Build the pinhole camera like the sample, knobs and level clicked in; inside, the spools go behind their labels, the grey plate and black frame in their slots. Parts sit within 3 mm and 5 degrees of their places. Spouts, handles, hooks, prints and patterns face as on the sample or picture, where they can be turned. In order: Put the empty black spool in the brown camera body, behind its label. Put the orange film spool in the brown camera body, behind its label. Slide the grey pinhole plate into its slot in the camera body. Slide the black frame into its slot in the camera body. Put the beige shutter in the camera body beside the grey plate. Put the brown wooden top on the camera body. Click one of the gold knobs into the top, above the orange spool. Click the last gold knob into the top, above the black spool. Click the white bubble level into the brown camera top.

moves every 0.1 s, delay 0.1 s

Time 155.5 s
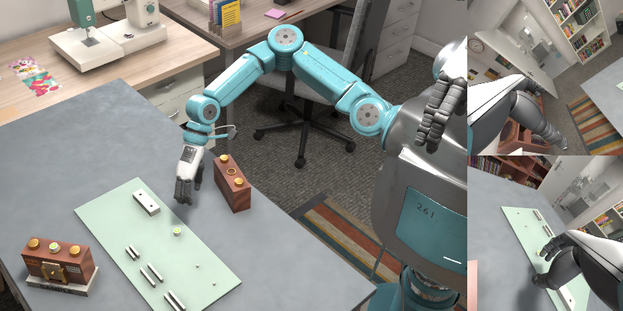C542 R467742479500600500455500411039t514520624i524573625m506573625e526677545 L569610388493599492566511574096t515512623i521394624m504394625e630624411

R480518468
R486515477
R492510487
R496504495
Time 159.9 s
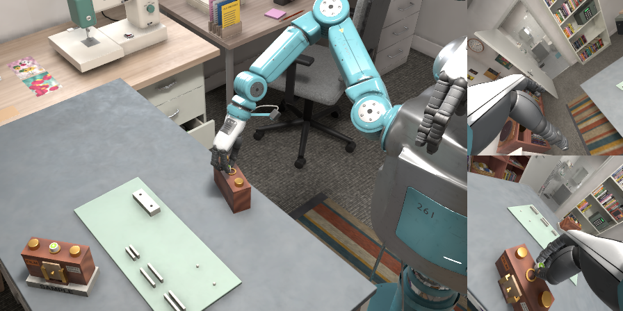C542 R494734504498600497434496425009t515532624i523555626m505555625e563655560 L569610388493599492566511574096t515512623i521394624m504394625e630624411

Re499496497
R500501501
hold
hold
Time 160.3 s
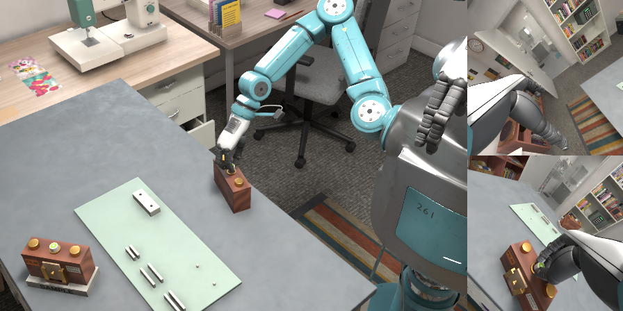C542 R495735505498600498434497425009t515532624i523555626m505555625e563654559 L569610388493599492566511574096t515512623i521394624m504394625e630624411

R499500499499500497500i497483492m501489494
R499501498497500495500
R499503499
R500505500t504524491m500491495
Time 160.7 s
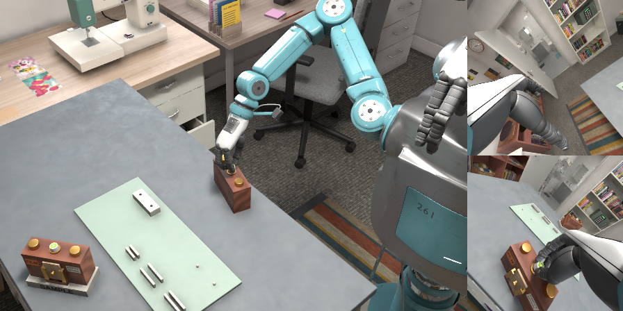C542 R494735504502600495433498425006t514533624i529552625m506555625e562657560 L569610388493599492566511574096t515512623i521394624m504394625e630624411

R501507499t505518494i492488495m499493497
R500508499i491487494
R500510500t506521492i491486493m499492496
R500513500t507525491i493484493m500491496
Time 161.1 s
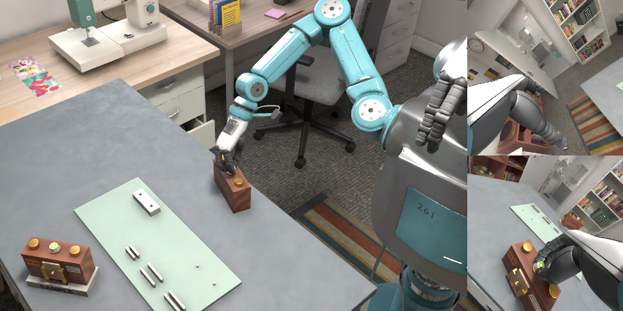C542 R495737504502600494433497426008t512532624i525554625m505555624e561657560 L570610388492599492566511574096t515512623i521394624m504394625e630624411

R500515501t506528489i497486494m500489494
R500515501i500484494
hold
hold
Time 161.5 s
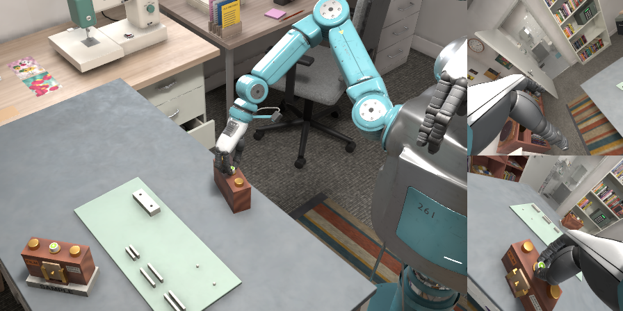C542 R494738504501600495433497426009t515531624i525554626m506556624e561657560 L570610388492599492566511574096t515512623i521394624m504394625e630624411

hold
R500515501
hold
R500516501
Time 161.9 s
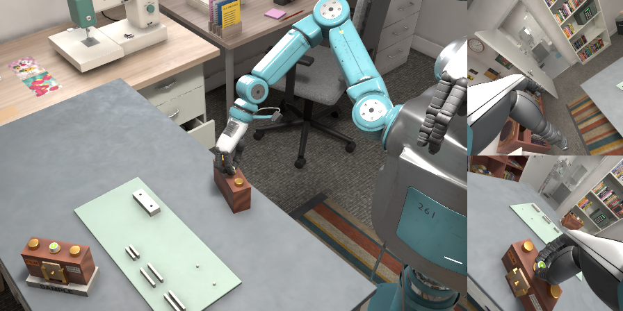C542 R494738504501600495433496426008t514531624i526553625m506556624e561657560 L570610388492599492566511574096t515512623i521394624m504394625e630624411

hold
hold
R501506501t502519494i496492496m499492497
R501498501t501504499i499498499m500498499
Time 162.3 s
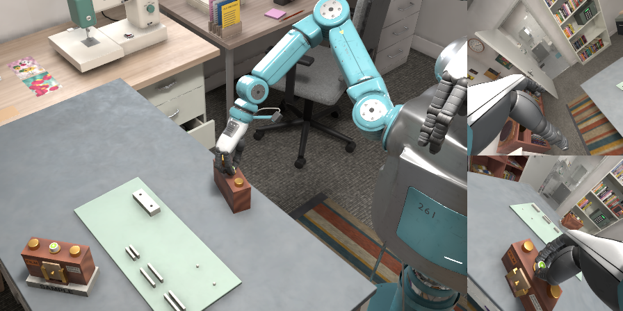C542 R494738504501600495433497426008t514532624i526553626m506556624e561657560 L570610388492599492566511574096t515512623i521394624m504394625e630624411

R500497500t501499500i500500499m500500499
Rt501498500i501500500m500501499
Rt500498500i500501500m500502500
Rt500498500i500502500m500502500
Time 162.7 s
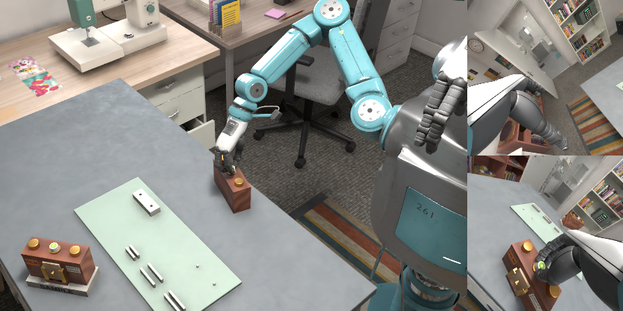C542 R495737504502600495433498425012t514529624i527555626m506558624e562657560 L569610388493599492566511574096t515512623i521394624m504394625e630624411

Rt500494500i500509500m500507500
Rt501489500i499518499m500513501
R500499500i500517500m500513501
R500498500t501495500i498511500
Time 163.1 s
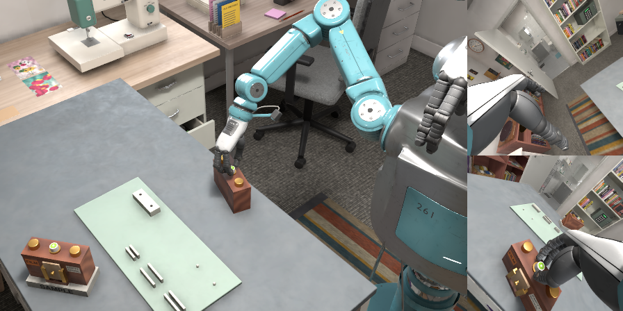C542 R495737504502600495433498425030t514522624i526567625m506567625e562657560 L569610388493599492566511574096t515512623i521394624m504394625e630624411

R500493500t501500500i498504500
R500487500m500502500
R500485500e505495499
R500486500e504495499
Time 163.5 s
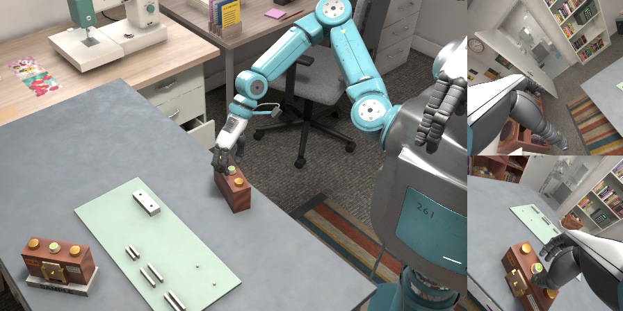C542 R495733504502600495433498425039t515520624i524574625m506573625e563656560 L569610388493599492566511574096t515512623i521394624m504394625e630624411

R500491500e503497499
Re501500500
hold
hold
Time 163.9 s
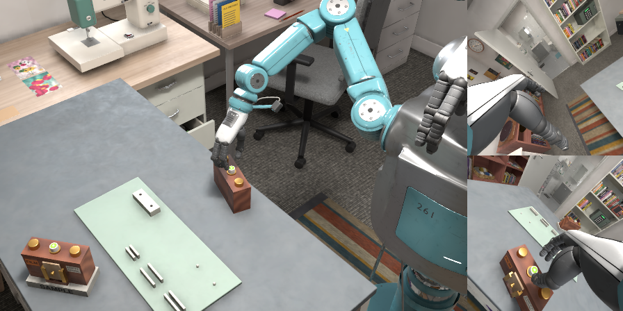C542 R495730504502600495433498425039t515520624i524574625m506574625e564655560 L569610388493599492566511574096t515512623i521394624m504394625e630624411

R500507500502500500500t500504500i500495500m500495500
R501514500504500501500
R501517500504500502500
R500516500t500503500i500495500m500495500
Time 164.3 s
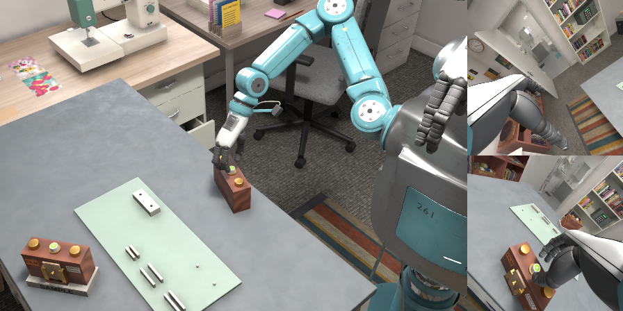C542 R495734504501600499433500425031t516523624i524569625m506569625e562653559 L569610388493599492566511574096t515512623i521394624m504394625e630624411

R500510500t500503500i500496500m500496500
Ri500496500m500495500
Rt499503500i500495500m500495500
Rt499503500m500495500
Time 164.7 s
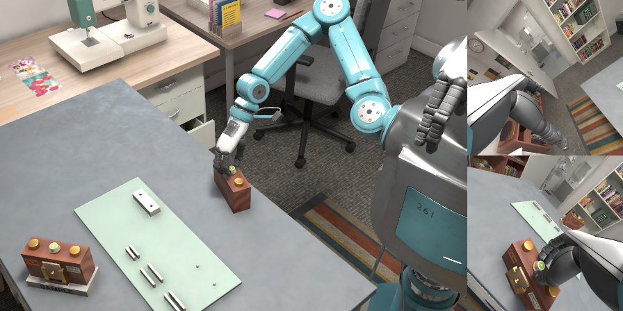C542 R495737504500600499433500425023t516526624i524564625m506564625e561653558 L569610388493599492566511574096t515512623i521394624m504394625e630624411

Rt500503500i500495500m500495500
Rt500503500i500495500m500495500
Rt500504500i500495500m500495500
Ri500495500m500495500
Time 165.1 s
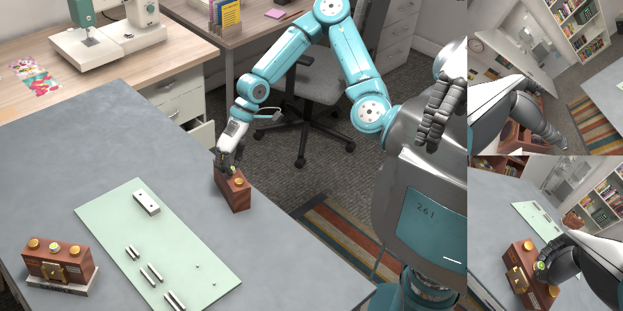C542 R495737504500600499433500425014t515530624i524559625m506558625e561653558 L569610388493599492566511574096t515512623i521394624m504394625e630624411

Rt500504500m501500500
Rt501509497i498495498m500496497
Rt502519494i497491496m499491495
Rt503523491i497489495m499488494
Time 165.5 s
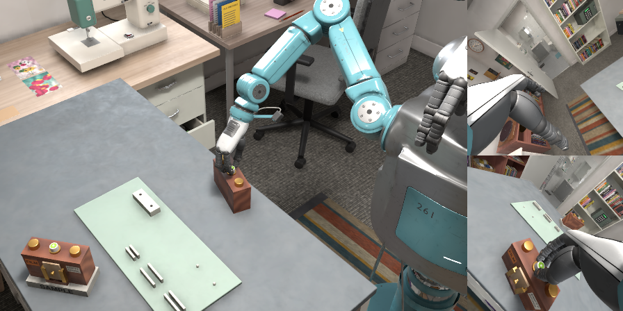C542 R495737504500600499433500425011t515532624i524557625m506557625e561653558 L569610388493599492566511574096t515512623i521394624m504394625e630624411

Rt502518494i498491496m499491496
Ri498490496m500491496
Rm500490496
R500501500
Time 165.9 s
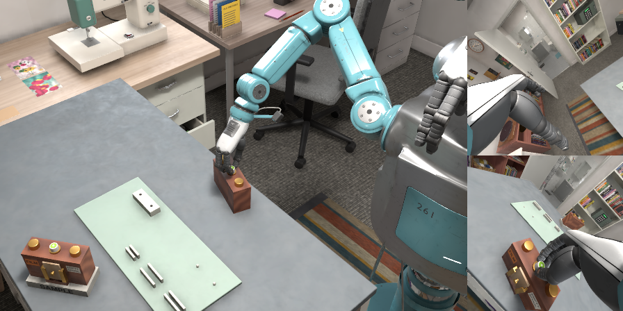C542 R495737504500600499433500425010t515532624i524557625m506557625e561653558 L569610388493599492566511574096t515512623i521394624m504394625e630624411

R500504500
R500507500
R500509500t501521493i498489496m499489495
R500512500t502524491i498488495m499488494
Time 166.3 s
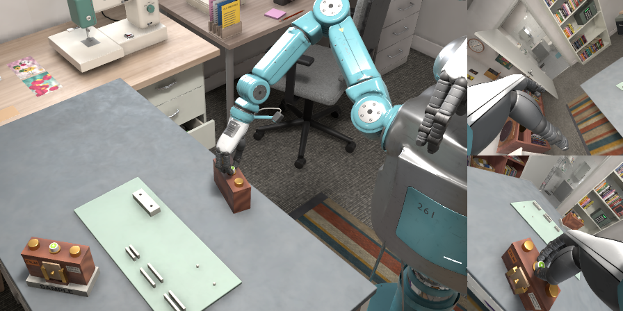C542 R495737504499600499433499426010t515532624i524557625m507556625e560654558 L570610388492599492566511574096t515512623i521394624m504394625e630624411

R500514500t502526489i497487495m499487493
R501514501
R501514501m498488494
R501514501501499498500t503527490
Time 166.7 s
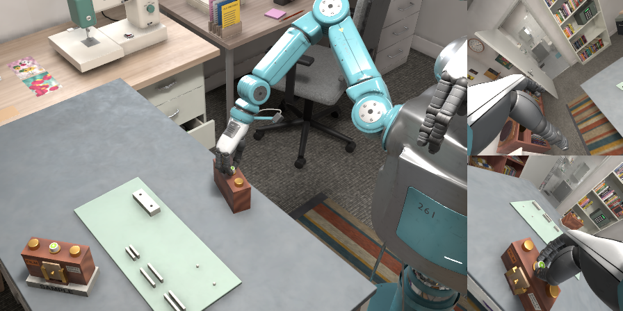C542 R494738504499600499433498426009t515532623i523556625m507556624e560654558 L570610388492599492566511574096t515512623i521394624m504394625e630624411

hold
hold
R500515501
hold
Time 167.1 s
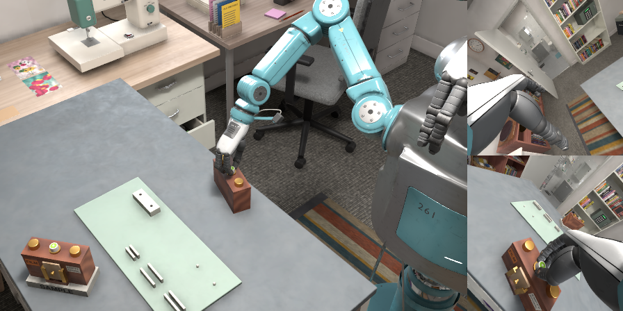C542 R494738504499600500434499425009t515532623i523556625m505556624e560654558 L570610388492599492566511574096t515512623i521394624m504394625e630624411

hold
hold
R501517502
hold
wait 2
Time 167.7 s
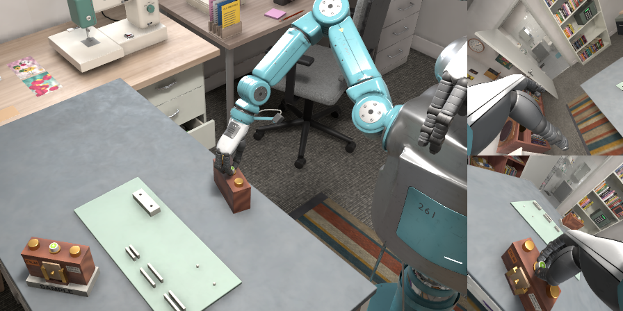C542 R494738504499600499434499425009t515532623i523556625m505556624e560654558 L570610388492599492566511574096t515512623i521394624m504394625e630624411

R501507501t501514496i499494498m500494498
R501498501t500501500i500500501m500500501
R500497501t500499500i500501500m500501500
Rt500498499i500501499m500501499
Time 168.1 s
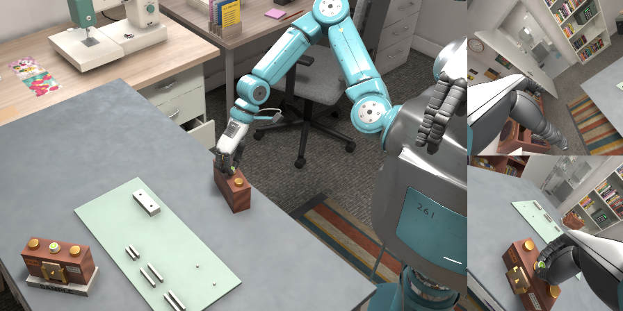C542 R495737504500600500434500425011t515531624i523558626m505557625e560654558 L569610388493599492566511574096t515512623i521394624m504394625e630624411

Rt500498499i500501499m500502499
Rt500498499i500502499m500502499
Rt500492501i500511500m500511500
Rt500490501i500516500m501515501
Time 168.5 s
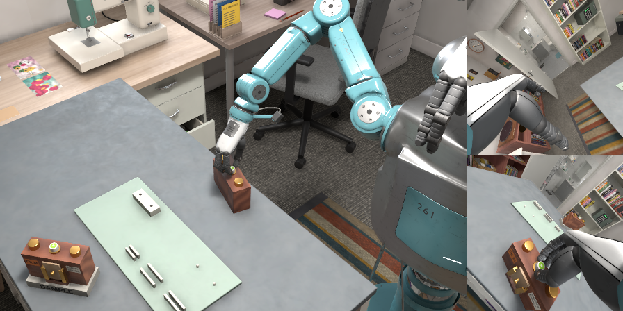C542 R495737504500600500434500425016t515528623i523560625m505559624e561654558 L569610388493599492566511574096t515512623i521394624m504394625e630624411

R500499500t500493501i500513500m501512501
R500497500i500506501
R500492500m501502500e503495498
R500488500
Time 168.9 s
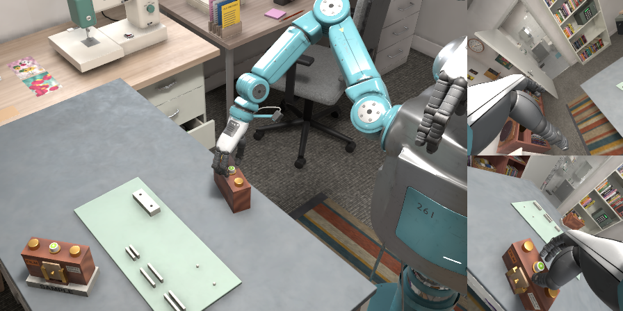C542 R495736504500600500434500425038t515520624i524574625m506573625e561653558 L569610388493599492566511574096t515512623i521394624m504394625e630624411

R500486500
R500486500
R500491500
hold
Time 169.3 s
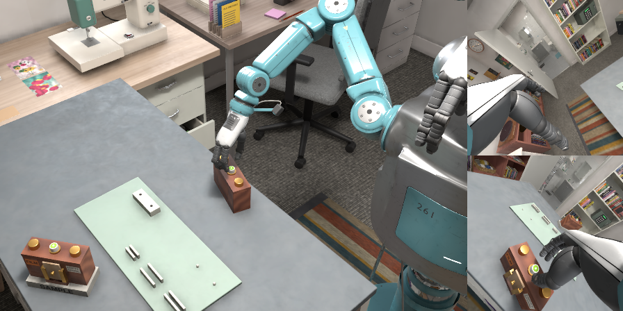C542 R495730504500600500434500425038t515520624i524574626m507573625e564652558 L569610388493599492566511574096t515512623i521394624m504394625e630624411

hold
hold
hold
R500494500t500497500i500503499m500503500
R499485501t500491500i500508499m500509500
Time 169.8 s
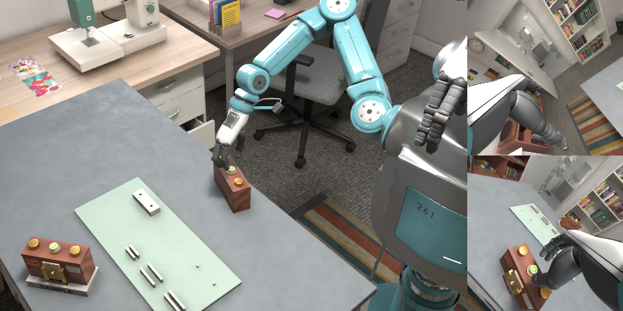C542 R495730504501600500434500425038t515520624i524574626m507574625e564651558 L569610388493599492566511574096t515512623i521394624m504394625e630624411

R498473503t500489501i500510500m500510501
R496464507m500508500
R491463516t500496500e510515510
R487469523e504525513
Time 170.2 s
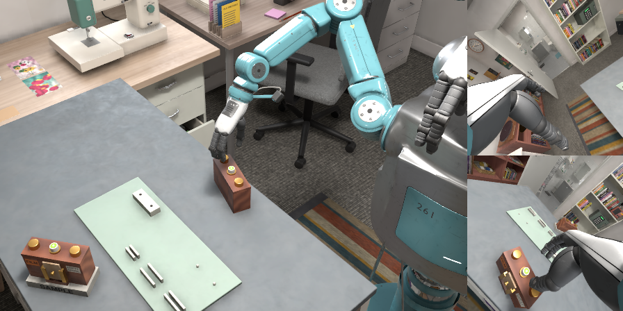C542 R493718507500600500434500425059t515510625i524583626m507584625e568653560 L569610388493599492566511574096t515512623i521394624m504394625e630624411

R488481522e499520509
R491490516
R496496507
hold
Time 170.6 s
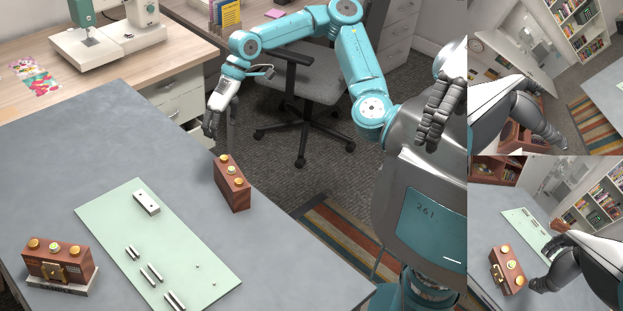C542 R489710514501600500434500425059t515510624i524584626m507584625e568659563 L569610388493599492566511574096t515512623i521394624m504394625e630624411

hold
hold
hold
hold
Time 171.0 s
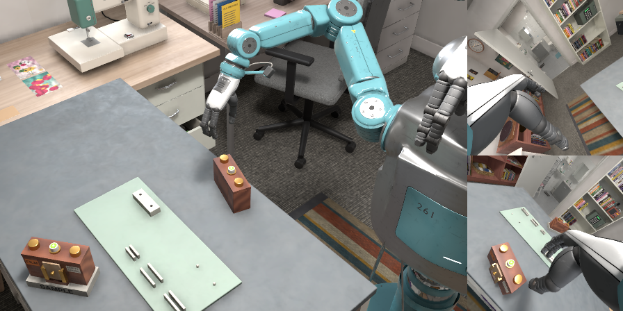C542 R489710515500600500434500425059t515510624i524584626m507584625e568659563 L569610388493599492566511574096t515512623i521394624m504394625e630624411

hold
hold
hold
hold
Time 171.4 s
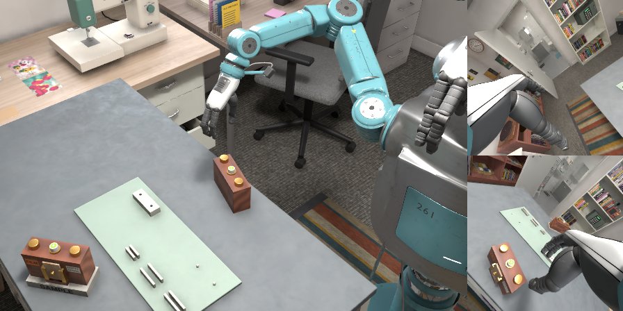C542 R489710515500600500434500425059t515510624i524584626m507584625e568659563 L569610388493599492566511574096t515512623i521394624m504394625e630624411

done
